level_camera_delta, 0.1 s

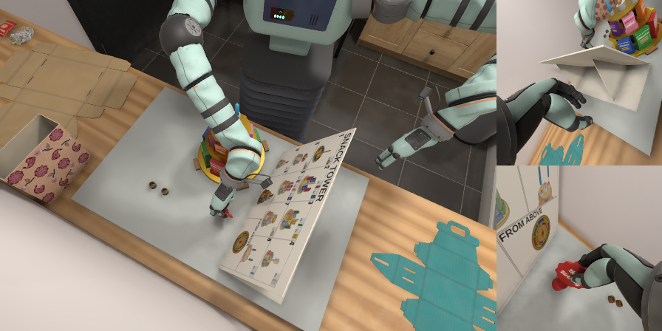R -37 750 223, 0 100 0, -67 0 -74, 0, tips 13 35 104, 21 45 105, 6 46 105. L 368 586 302, 0 100 0, 84 0 55, 25, tips 12 -21 104, 20 -58 105, 5 -58 105. Base. Camera 825, 4 90 43, 100 -4 0

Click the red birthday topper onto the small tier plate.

R502482502t506535477i495481490m497482489 L500500500t500500500i500500500m500500500 B500500500
